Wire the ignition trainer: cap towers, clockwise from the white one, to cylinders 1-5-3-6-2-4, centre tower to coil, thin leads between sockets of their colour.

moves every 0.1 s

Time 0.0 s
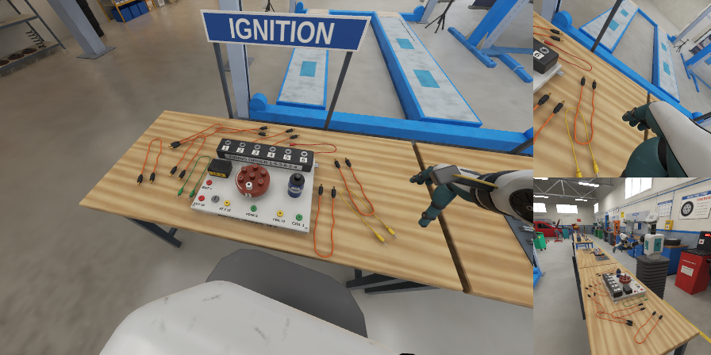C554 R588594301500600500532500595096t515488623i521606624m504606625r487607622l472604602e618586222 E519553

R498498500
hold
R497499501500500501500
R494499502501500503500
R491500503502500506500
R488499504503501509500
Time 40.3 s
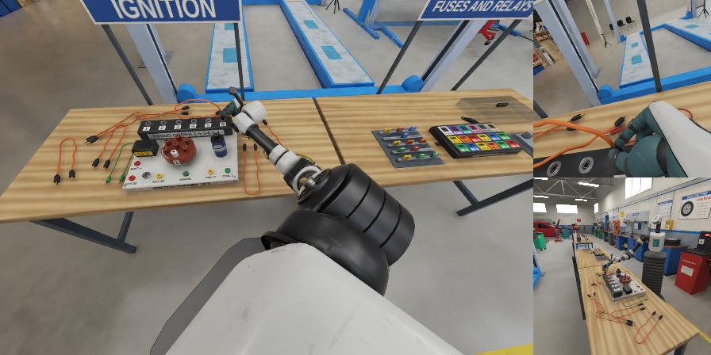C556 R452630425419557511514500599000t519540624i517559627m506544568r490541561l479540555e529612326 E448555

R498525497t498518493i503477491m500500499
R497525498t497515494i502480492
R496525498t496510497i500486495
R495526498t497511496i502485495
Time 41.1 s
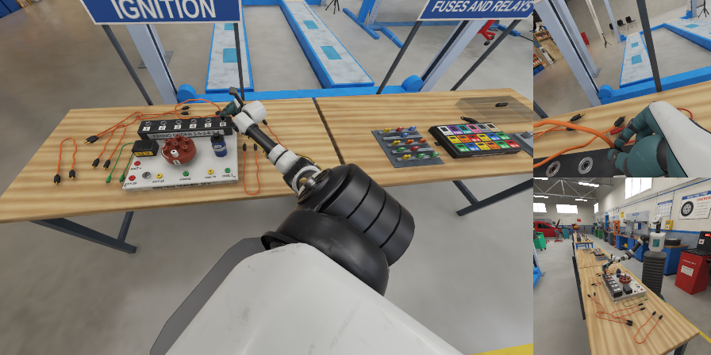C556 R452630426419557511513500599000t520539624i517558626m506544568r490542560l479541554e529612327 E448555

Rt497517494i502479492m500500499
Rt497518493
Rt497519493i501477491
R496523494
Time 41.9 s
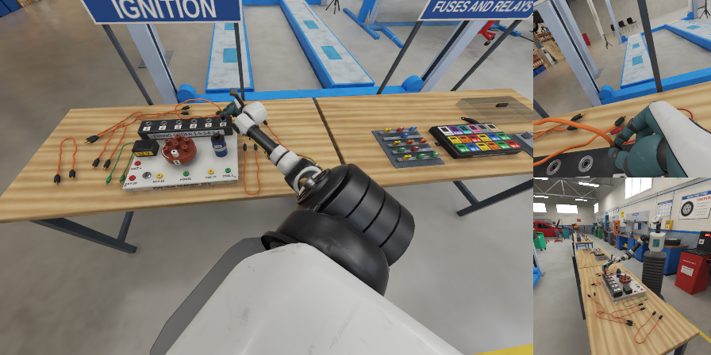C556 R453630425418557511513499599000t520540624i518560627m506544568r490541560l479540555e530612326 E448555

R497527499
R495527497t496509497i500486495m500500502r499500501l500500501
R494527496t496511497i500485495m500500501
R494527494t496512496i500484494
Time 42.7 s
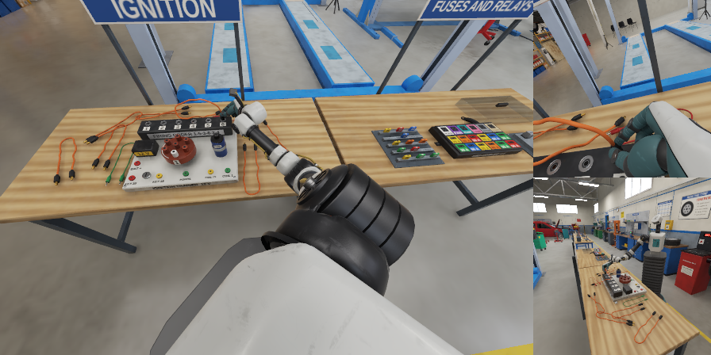C556 R452630425419557511513498599000t520541624i518561627m506544569r490541561l479540555e530612326 E448555

R497528496
hold
hold
R497527494
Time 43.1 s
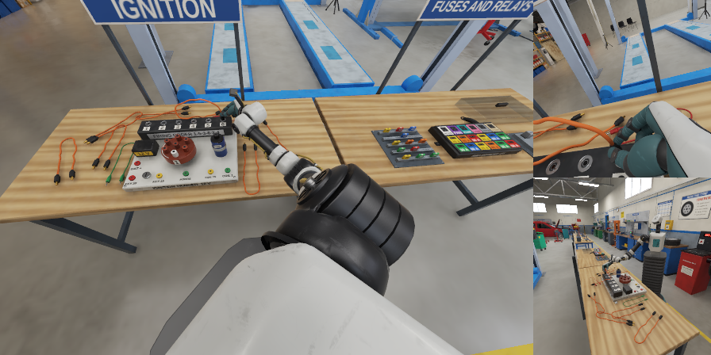C556 R452630425419557511513499599000t521541624i520561627m506544569r490541561l479540555e529612327 E448555

R498528493494501497500
R499528495
R500528497494500496500
R498528499
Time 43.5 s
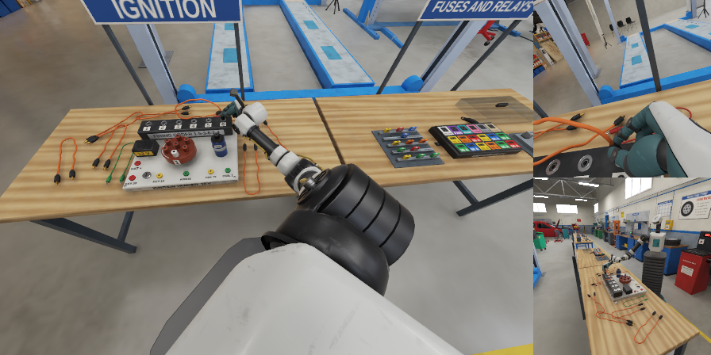C556 R453631425418557512514499599000t521542624i520561627m506544569r490541561l479540555e530612326 E448555

R496528500t496514494i499477491m500500499r500501499l500501499
R494528499
R493528496t496517493i500477491
R493529493t497519492i501476490m500500499
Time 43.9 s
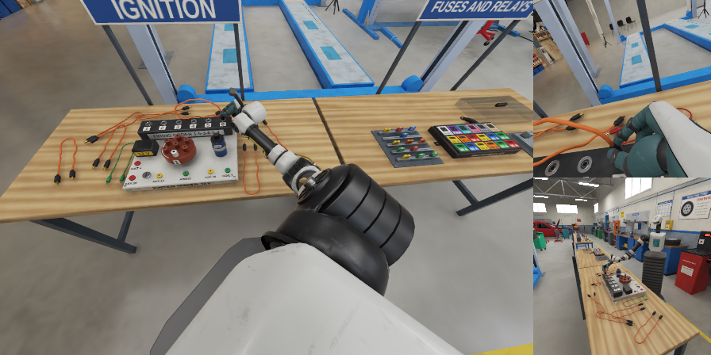C556 R452631426419557511514500599000t523539624i523559627m506544568r490542560l478541554e528612327 E448555

R494528492
R495525491t494521492i496474489r500500499
R498526492t495521491i498472488m500500499l500500499
R498528494i500470487
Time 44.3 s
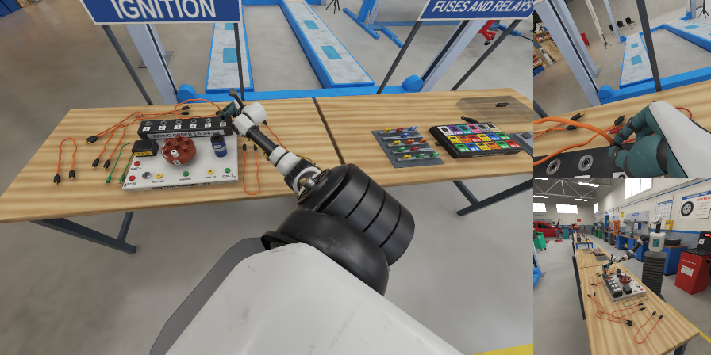C556 R452630424419557512514499599000t521542623i520562627m506544567r490541559l478541554e530612326 E448555

R497528497
hold
Rt498518492i502472488r500501499
Rt498520492i503471488
Rt498521491i503470487
R498527496
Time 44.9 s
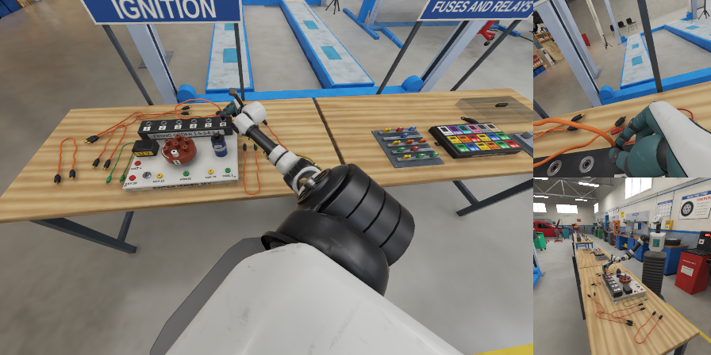C556 R452630425418557512513499599000t519541624i517560627m506544566r490542558l478541553e529612327 E448555

R498515497t498513494i502479492m500500501r500499501l501499501
R498502499t497497499i500495497m500501504r500499504l500500502
R498499500495501497500t496486500i498506498m500500504r500500504l501498504
R498499499t498486501i499509499r500500504
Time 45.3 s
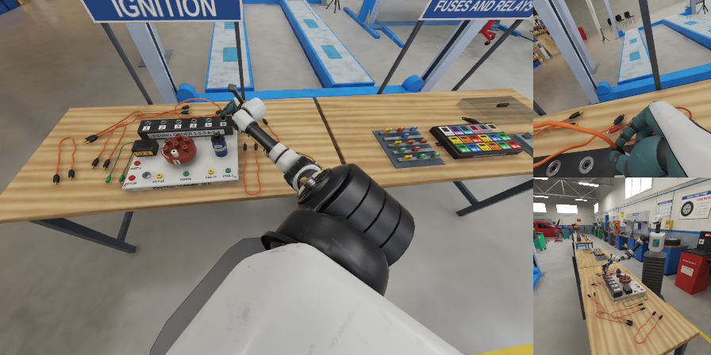C556 R453629424420560509514503599001t517536624i516560625m506544569r490541561l478540555e530611326 E448555

R499496499t498486501i498510500m500500502r500500503l501498503
R499493500t499494500m500500502l500500502
Rt500499500i500501500m500500502r500500502
R501498500m500500502
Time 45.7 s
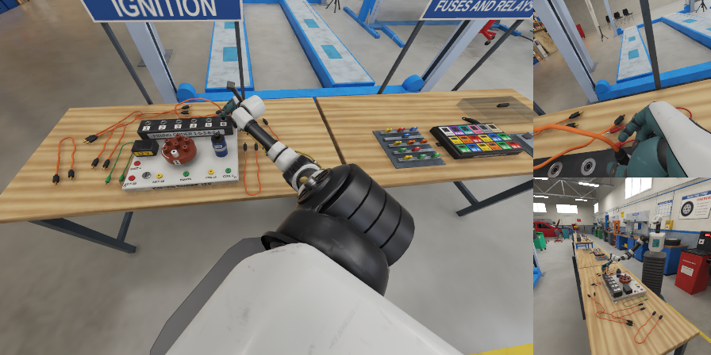C556 R452628424421560509514504599018t515524624i515569625m506544572r490541564l479539559e530610326 E448555

Rm500500502r500499501l500500501
R500498499i500499500r500499501
R500498498t500505500i500496500
R502497496503499502500
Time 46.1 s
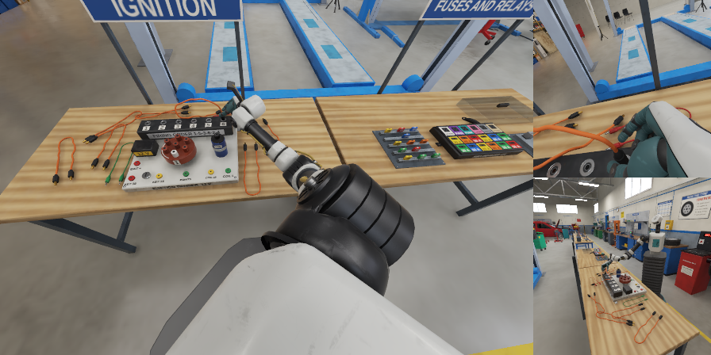C556 R453628424421560509514504599015t515526624i515568625m506544574r490540566l478539560e530610326 E448555

R504497495505499503500t500505500i500496500
R504498496504499502500t500504500i500495500
Rt500504500
Rt500504500i500495500
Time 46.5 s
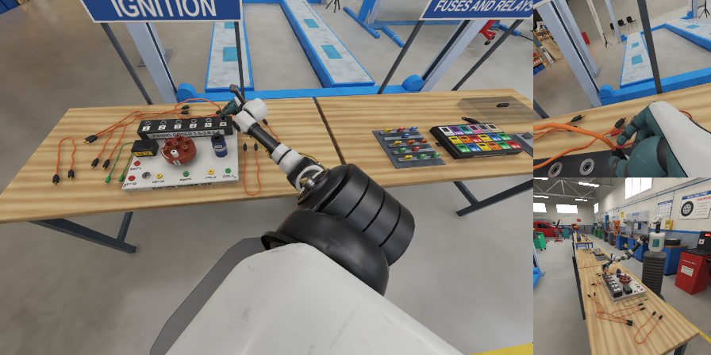C556 R454628424419557511513500599006t515532624i515562625m506544574r490540566l478539560e533611325 E448555

Rt500504500i501495500
Rt500504500i501495500
Rt500504500i501495500
Rt500505500
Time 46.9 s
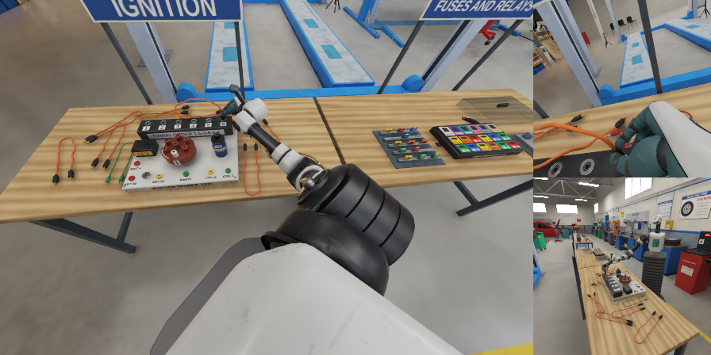C556 R454628424419558511513500599000t515536624i516558626m506544574r490540566l478539560e533611325 E448555

Rt500505500i499500500
Rt500505500
Rt500507497i501490497r500500499l501500499
R500499498t501508497i502489497m500500498r500500498l501501498
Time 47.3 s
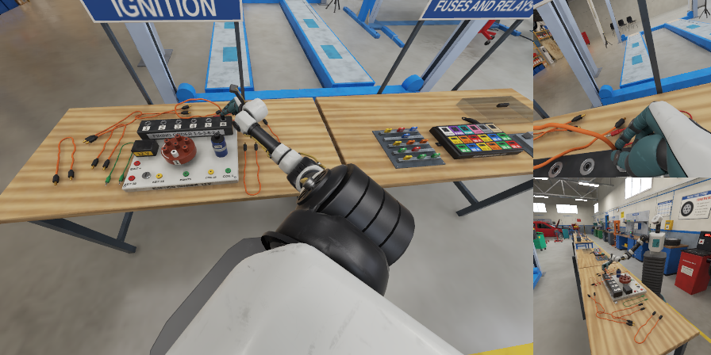C556 R454628424419557511513500599000t515540625i516558626m506544574r490540566l479539560e533611325 E448555

Ri502489497m500500497
R499499498r500500498l500501498
R497500498
R496502498
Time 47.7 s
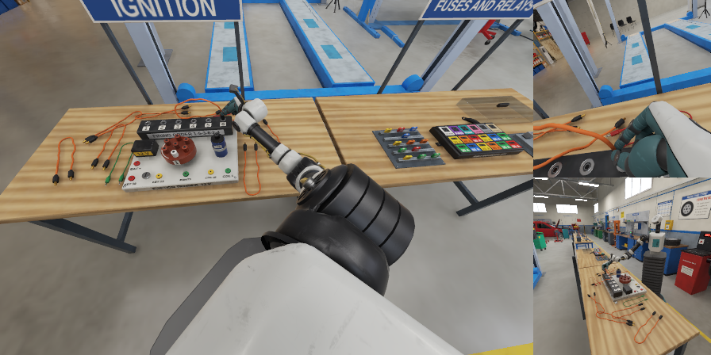C556 R453628424419557511513499599000t515540624i516556626m506544571r490540563l479540557e532611325 E448555

R496504497
R497507497
R497509497
R497511497
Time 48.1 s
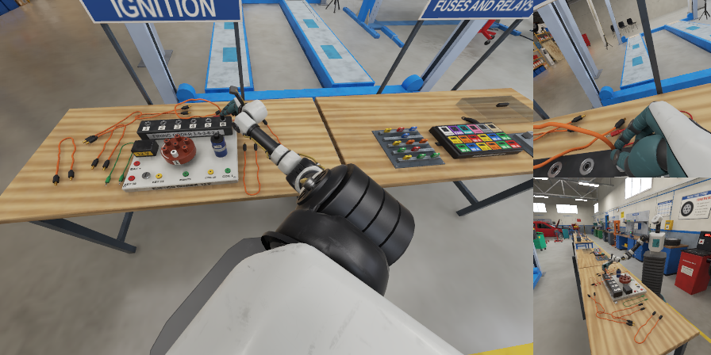C556 R453628424418557512513498599000t516541624i517556626m506544571r490540563l479540557e531612325 E448555

R497513497
R497515496
R497518496
R497518497
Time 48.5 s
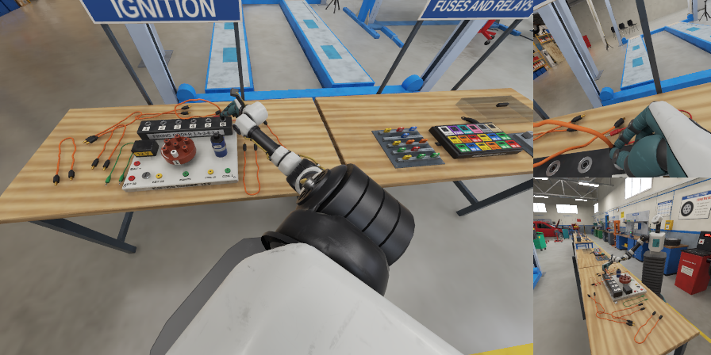C556 R453630424418556512513498599000t518541624i517556626m506544571r490540563l479540557e531612325 E448555

R496516497
R495516497
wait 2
R493517497496500498500
R492519497495501497500
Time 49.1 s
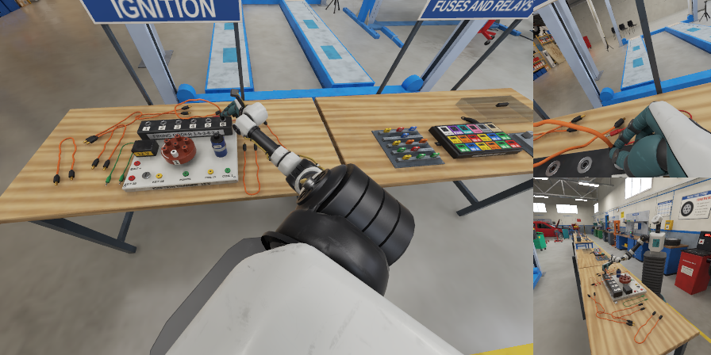C556 R453630425418556512513498599000t518541624i517556626m506544571r490540563l479540557e531612326 E448555

R492521497
R493523497495500498500
R493523496
hold
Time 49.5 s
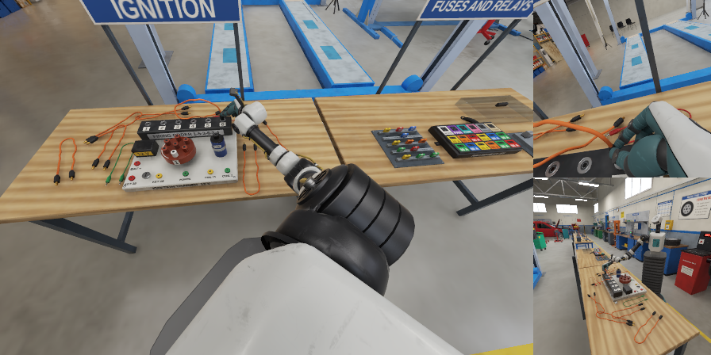C556 R452630425418556512514499599000t519541624i517556626m506544571r490540563l479540557e529612326 E448555

hold
R491523496496500497500
R489524496
R490524495495499497500
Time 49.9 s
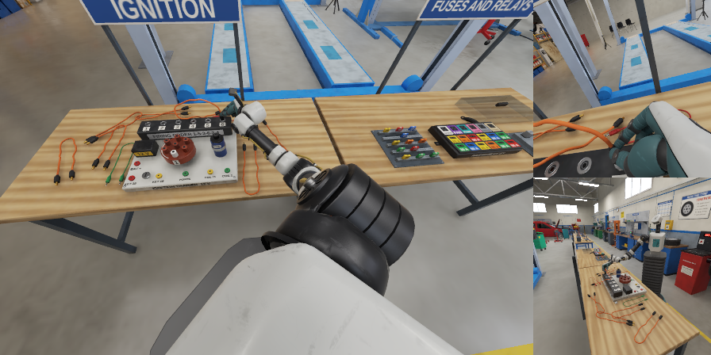C556 R452630425419557512514498599000t519541624i517556626m506544571r490540563l479540557e528612327 E448555

R491524494
R493524494
R494525495
R494525496
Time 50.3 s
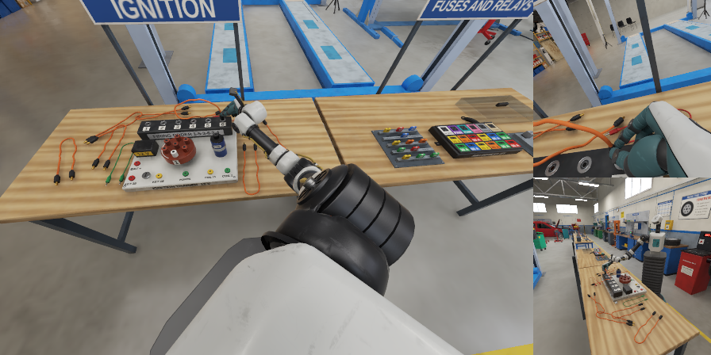C556 R452630425419557511513499599000t519541624i517556626m506544571r490540563l479540557e529612327 E448555

R494525497
R492525498
R491525498
R490525496
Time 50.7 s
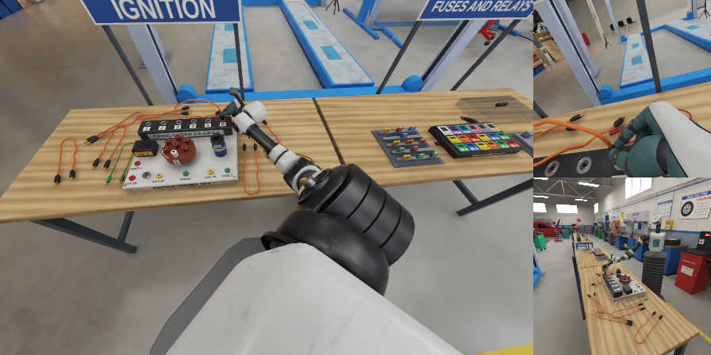C556 R452630426419557511513499599000t519540624i517555626m506544571r490540563l479540557e528612328 E448555

R489525495
R490525495
R492525495
hold
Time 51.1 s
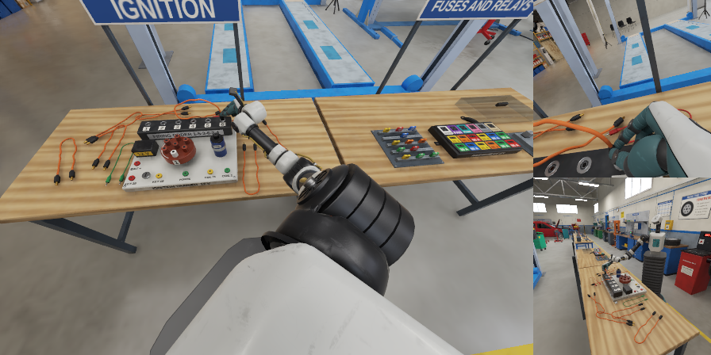C556 R452630426419557511513499599000t519541624i517556626m506544571r490540563l479540557e528612327 E448555

hold
R491526493
R490527492
R492527492
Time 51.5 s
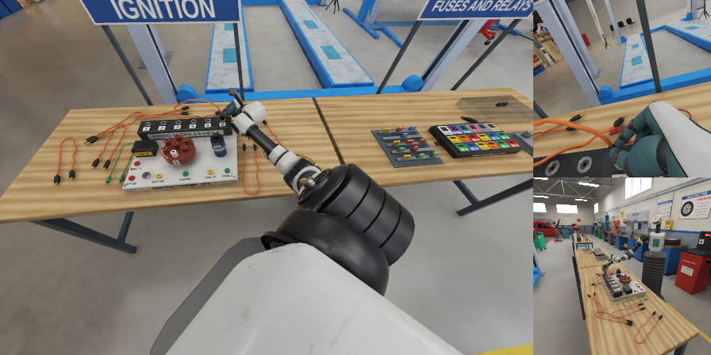C556 R452630425419557512513499599000t519542624i517557626m506544571r490540563l479540557e528612327 E448555

R494527494
R494527496
R494527498
R492527498
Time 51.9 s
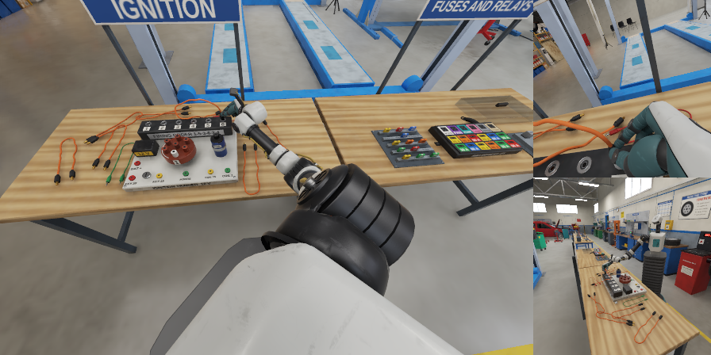C556 R452630426419557512513499599000t519541624i518556626m506544571r490540563l479540557e529612327 E448555

R490527498
R489527497
R488527495
R489527493495501497500
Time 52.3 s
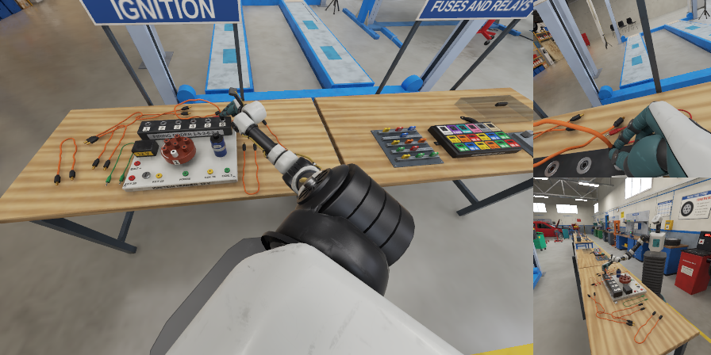C556 R452630426419557511513499599000t519540624i517555626m506544571r490540563l479540557e527612328 E448555

R490527492
R491527493
R492527495
hold
hold
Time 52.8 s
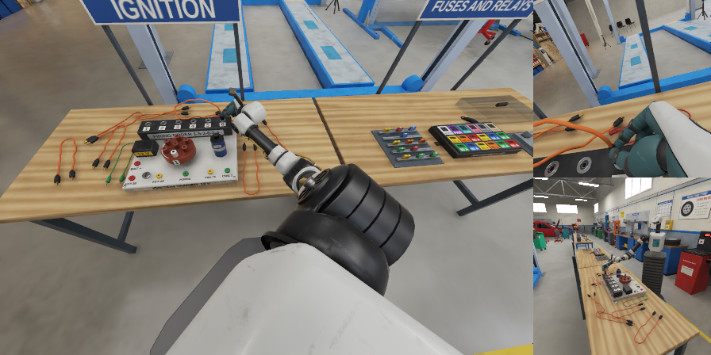C556 R452630426419557512514499599000t519541624i517556626m506544571r490540563l479540557e528612327 E448555

R492527493495499498500
R493528492494499498500
R494528493494499498500
R495528495
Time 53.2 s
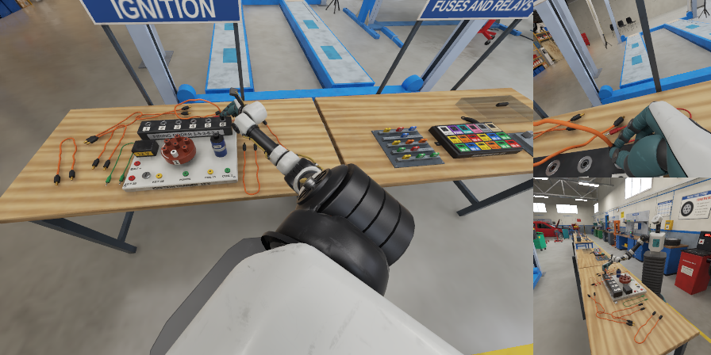C556 R452630425418557511513499599000t519542624i518557626m506544571r490540563l479540557e529612326 E448555

R494528498
R492528499
R490527498
R488527496
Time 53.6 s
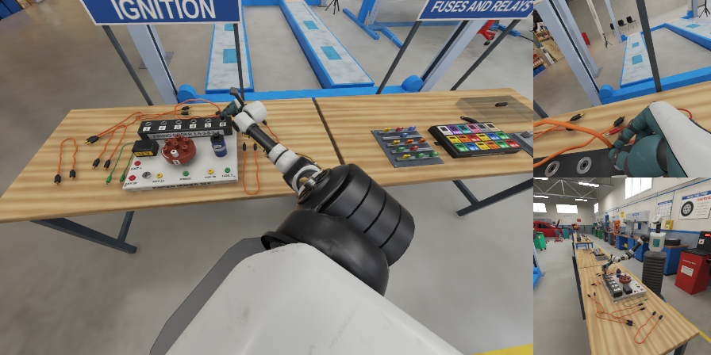C556 R452630426418557511513500599000t519540624i518555626m506544571r490540563l479540557e528611328 E448555

R488527494
R489527492
R491527491
R492527490
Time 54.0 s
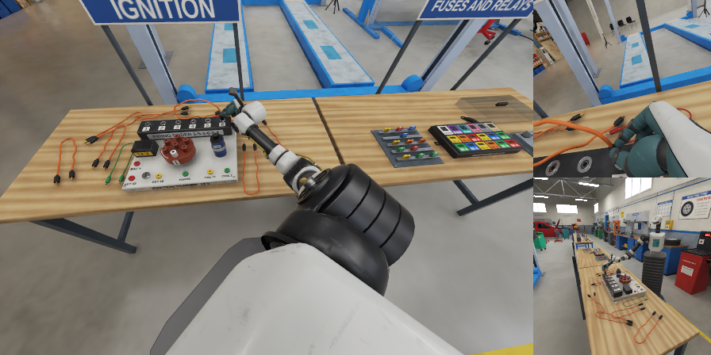C556 R452630425419557511513500599000t519542624i517557626m506544571r490540563l479540557e528612327 E448555

R492528493
R492528496
hold
hold
